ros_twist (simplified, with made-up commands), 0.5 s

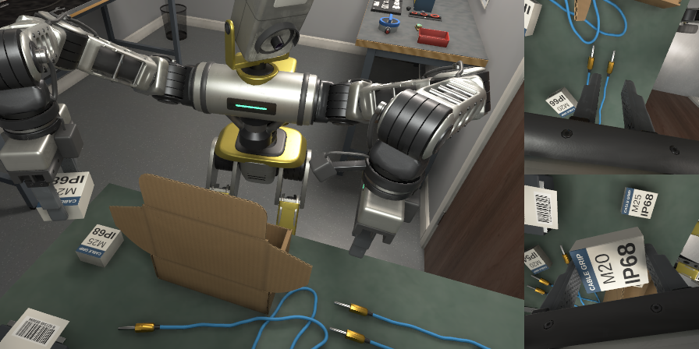R 506 -210 1102, 0 0 -100, -96 -29 0, 71. L 487 232 1075, -1 -6 -100, -99 15 0, 26. Base. Camera 829 125 1495, -73 -9 -68, -16 99 4

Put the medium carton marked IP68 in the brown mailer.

right_twist: {linear: {x: -0.133, y: 0.143, z: 0.020}, angular: {x: 0.01, y: -0.01, z: 0.71}}
right_gripper: {position: 0.068}
left_twist: {linear: {x: 0.000, y: 0.000, z: 0.000}, angular: {x: 0.00, y: 0.00, z: 0.00}}
left_gripper: {position: 0.026}
cmd_vel: {linear: {x: 0.000, y: 0.000}, angular: {z: 0.000}}
